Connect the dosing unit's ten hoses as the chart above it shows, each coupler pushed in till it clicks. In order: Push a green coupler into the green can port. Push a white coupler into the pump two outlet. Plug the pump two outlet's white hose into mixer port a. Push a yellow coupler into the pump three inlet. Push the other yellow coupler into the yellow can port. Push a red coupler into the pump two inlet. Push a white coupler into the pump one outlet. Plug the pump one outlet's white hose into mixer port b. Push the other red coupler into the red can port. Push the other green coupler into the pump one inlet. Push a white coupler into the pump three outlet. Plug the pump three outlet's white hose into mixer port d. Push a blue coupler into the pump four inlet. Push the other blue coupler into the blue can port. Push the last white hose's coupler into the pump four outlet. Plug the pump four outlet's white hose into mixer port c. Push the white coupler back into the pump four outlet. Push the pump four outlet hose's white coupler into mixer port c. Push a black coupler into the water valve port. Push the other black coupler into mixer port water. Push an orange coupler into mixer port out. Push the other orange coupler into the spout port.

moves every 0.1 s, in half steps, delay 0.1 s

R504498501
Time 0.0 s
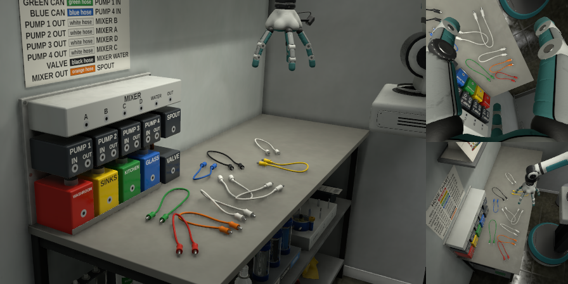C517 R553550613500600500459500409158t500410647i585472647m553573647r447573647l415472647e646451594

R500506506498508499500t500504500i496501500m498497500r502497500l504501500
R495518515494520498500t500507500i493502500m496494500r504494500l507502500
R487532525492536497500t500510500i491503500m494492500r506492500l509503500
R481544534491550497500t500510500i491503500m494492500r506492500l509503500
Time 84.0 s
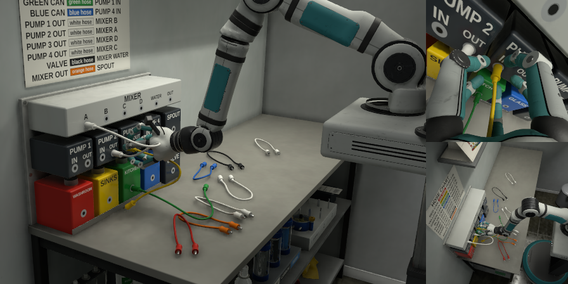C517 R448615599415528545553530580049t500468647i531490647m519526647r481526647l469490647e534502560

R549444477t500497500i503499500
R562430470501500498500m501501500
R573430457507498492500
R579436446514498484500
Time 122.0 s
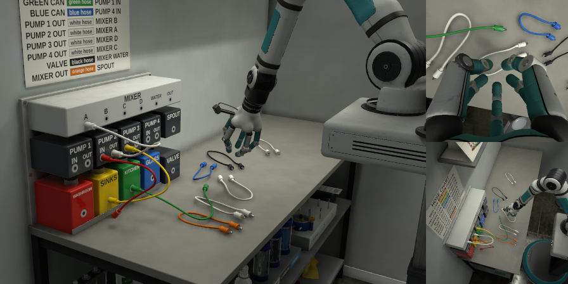C517 R524621626475593527580504560033t500475646i523493647m514520647r486519646l477493647e571472576

R509498512
R510498512500504500500
R509498512497504501500
R507496511
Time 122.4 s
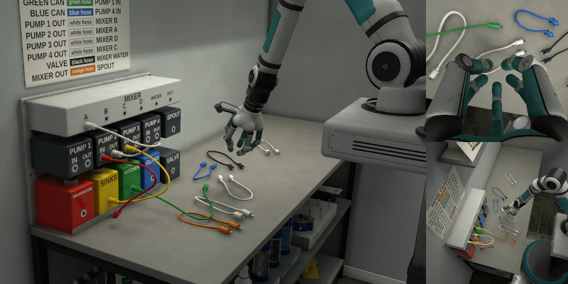C517 R526621628476593527582504558033t500475646i523493647m514520647r486519646l477493647e572472577

R509498512500502500500
R518496526498508499500
R534494559496516501500
R549490588494520500500
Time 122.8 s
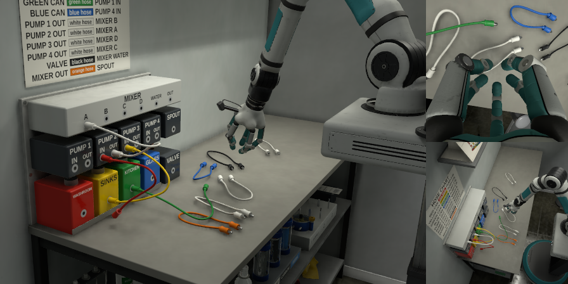C517 R528621633476593527584506554033t500475646i523493647m514520647r486519646l477493647e573472579

R557490602494522500500
R560490605493524502500
R560490605494524504500
R558488604497524503500
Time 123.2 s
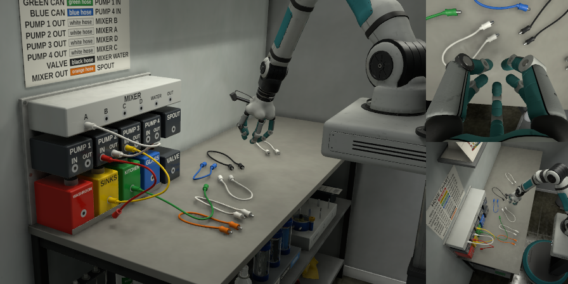C517 R540619656480595525592510538033t500475646i523493647m514520647r486519646l477493647e580475588

R558488604497524503500
R558486604497526501500
R558484604498526499500
R556482603498526499500
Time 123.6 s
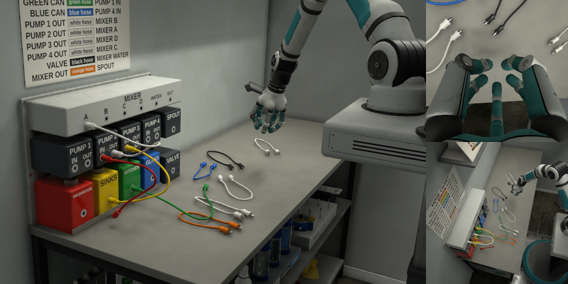C517 R553616679483595526597512520033t500475646i523493647m514520647r486519646l477493647e587481597

R557482602501528498500
R555480599503528497500
R552482591503524497500
R543486580503520497500
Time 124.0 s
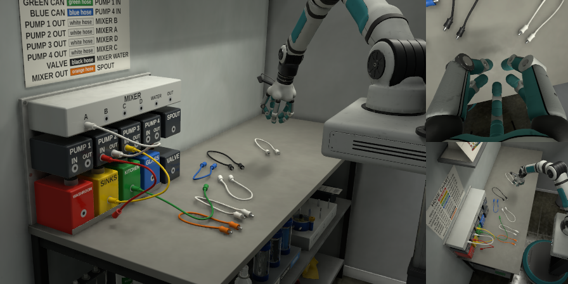C517 R566613702490595528599511499033t500475646i523493647m514520647r486519646l477493647e592489605

R529498555503512497500
R514508531503506499500
R507506511
hold
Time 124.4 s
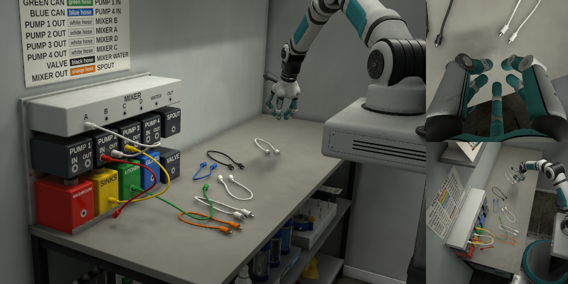C517 R572613714493595530599510491033t500475646i523493647m514520647r486519646l477493647e594497611

R499496497503500499500
R499498497
hold
hold
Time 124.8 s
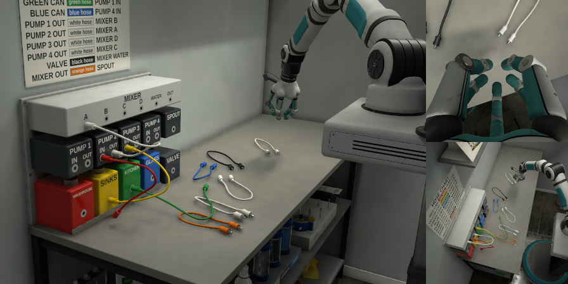C517 R572613714494595531599509491033t500475646i523493647m514520647r486519646l477493647e594497611

hold
R500496494
hold
hold
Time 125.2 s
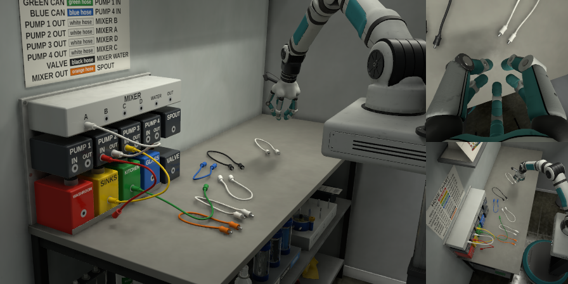C517 R571613713494595531599509491033t500475646i523493647m514520647r486519646l477493647e594497611

R501498496
hold
hold
B500503500
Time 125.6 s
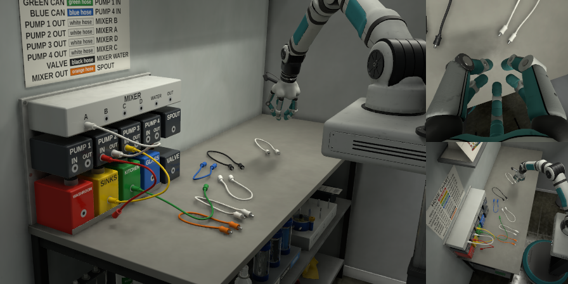C517 R571613713494595531599509491033t500475646i523493647m514520647r486519646l477493647e594497611

B500512500
B500525500
B500536501
B500546501
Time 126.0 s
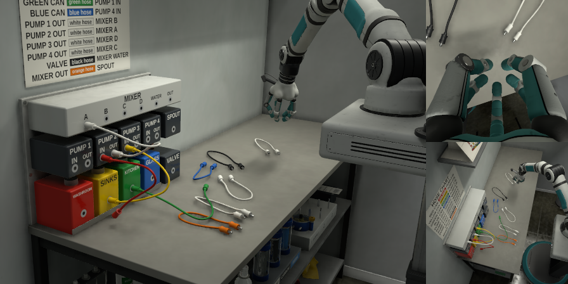C517 R568614707494595531599509491033t500475646i523493647m514520647r486519646l477493647e591497606

B500554501
B500559501
B500562501
B500563501
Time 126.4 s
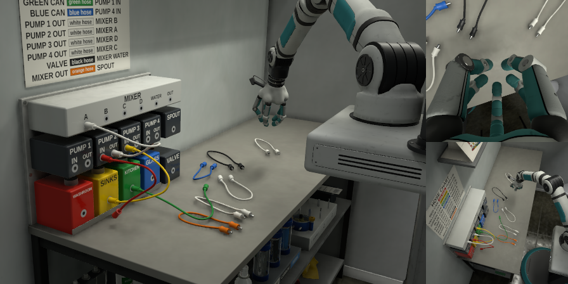C517 R555613685494595531599509492033t500475646i523493647m514520647r486519646l477493647e579497586

B500562501
B500558501
B500551501
B500542501
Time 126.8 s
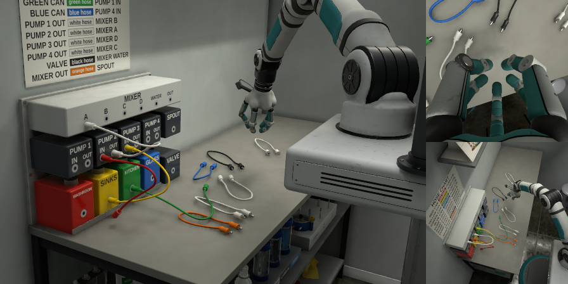C517 R542613662494595531599509492033t500475646i523493647m514520647r486519646l477493647e566497562

B500532500
B500521500
B500509500
hold
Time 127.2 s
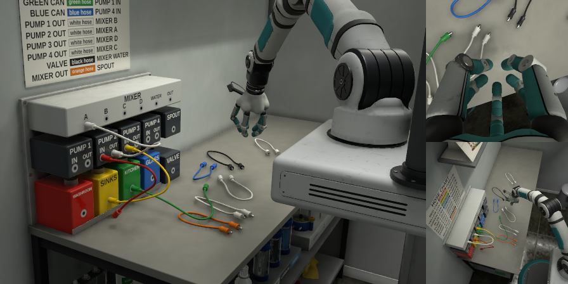C517 R535613650494595531599509492033t500475646i523493647m514520647r486519646l477493647e559497549

hold
hold
hold
hold
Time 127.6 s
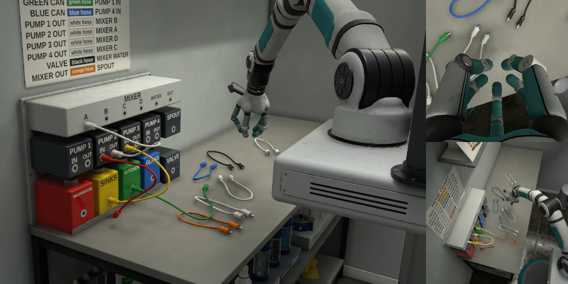C517 R536614651494595531599509492033t500475646i523493647m514520647r486519646l477493647e559497549

R496514501
R489536507
R483556511498500499500
R479568516
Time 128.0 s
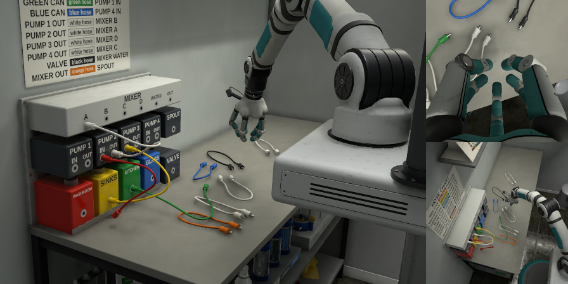C517 R534619652494595530599509492033t500475646i523493647m514520647r486519646l477493647e558500551

R476580519
R472586519
R473580516501502503500
R477568515
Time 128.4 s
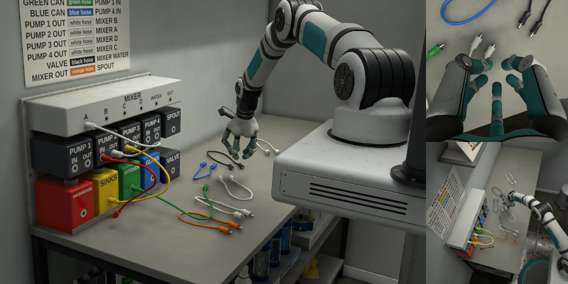C517 R528638657494595529599509492033t500475646i523493647m514520647r486519646l477493647e554518556

R485550512504500501500
R490534505
R495516502
hold
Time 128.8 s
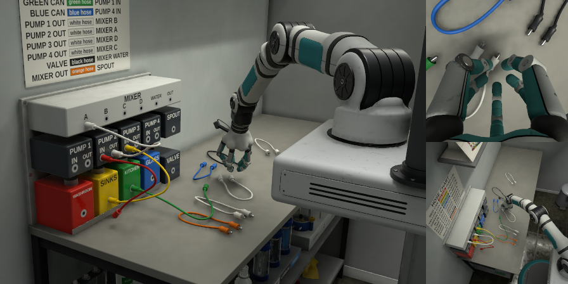C517 R525648660494595530599509491033t500475646i523493647m514520647r486519646l477493647e552532558

hold
hold
hold
hold
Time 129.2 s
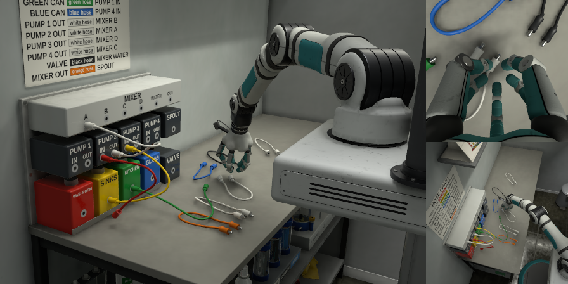C517 R525648660493595531599510491033t500475646i523493647m514520647r486519646l477493647e552533558

R501496498
hold
R501496498
hold
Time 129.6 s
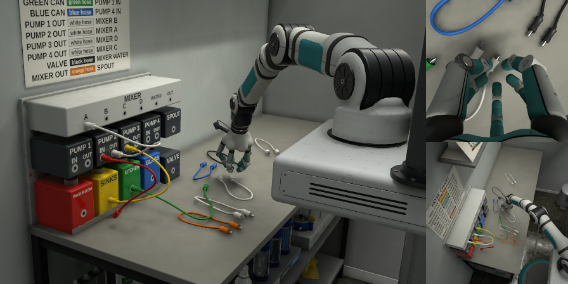C517 R525648660493595531599510491033t500475646i523493647m514520647r486519646l477493647e552533558

hold
R499516497500502500500
R496536499
R494544498
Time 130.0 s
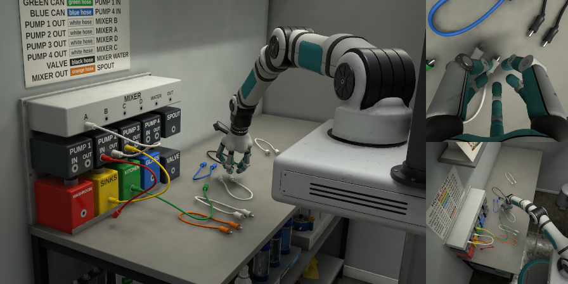C517 R525651660494595530599510490033t500475646i523493647m514520647r486519646l477493647e552534559

R496538499502500501500
R499532497
R501526498
R501516498
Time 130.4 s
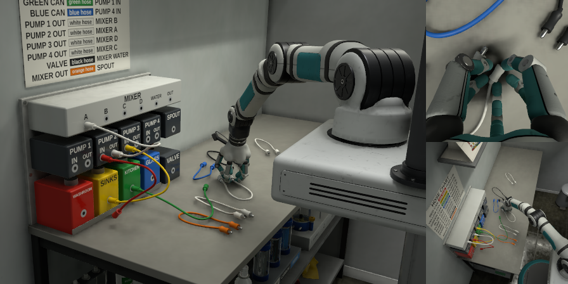C517 R524659661493595531599510490032t500475646i523493647m514520647r487519646l478493646e552544559

R501514496t500503500i496501500m498497500r500499501l501500501
R501514496t500505500i495501500m497496500r501498502l502501502
hold
Rt500501499i494502497m498497498r499500500l500501500
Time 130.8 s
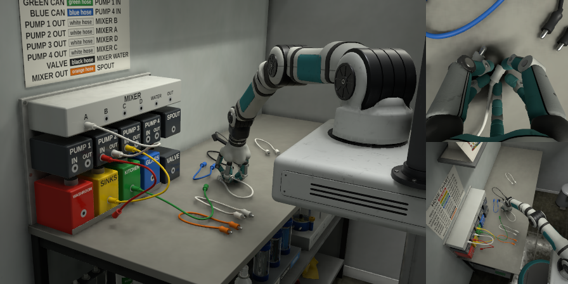C517 R524659661493595531599510491025t500479647i524493648m512517647r489516645l481493645e552546558

Rt500505496i486504492m494491494r504494495l507503495
Rt500510494i479506488m491487490r508488492l513505492
R502512494506500500500t500510494i478507488m491487491r509486491l515506491
R503510491518500502500t500506497i479507489m493491493r508488493l513506492
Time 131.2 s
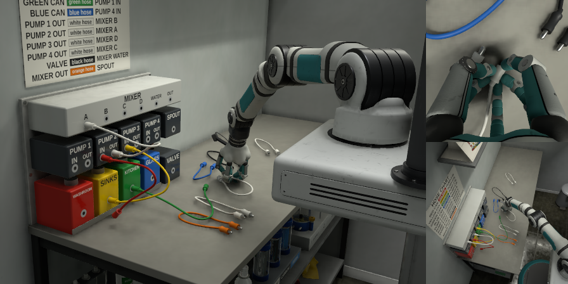C517 R524660661493594533599510491015t500485643i523492646m508511643r490515644l483493644e552546558

R503506491524500504500i479507488m493491493r508488492l514507492
R506504489526502505500t500506497i478508487m492490492r508487492
R504502489524500504500t500507496i476508486l514508491
R502502490513498505500i475509485m491489491r508486490l515509490
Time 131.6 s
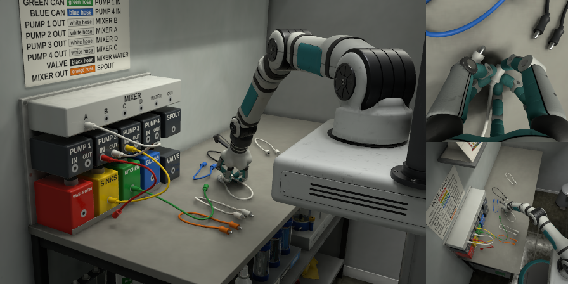C517 R524660660491587549599515492012t500486643i519494645m508510642r492513643l485493643e551536558

R502494494t500509495i477507487m491488491r509486490l516508490
R501474496t500510495i477508486m490487490r510485490l517507490
R501454496t500510494i476508484m490486489r510484489l518508488
R501448498t500511493i474508483m489485488r511483488l520508487
